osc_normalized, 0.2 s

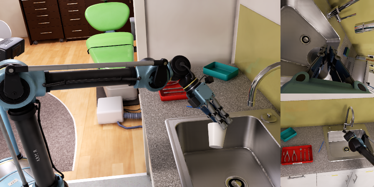R 658 501 144, 70 12 -70, 69 -37 62, 9. Camera 1026 -324 752, -59 65 -48, 76 65 -6

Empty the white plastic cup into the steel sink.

[-0.021, 0.043, -0.020, -0.211, -0.095, 0.002, 0.90]
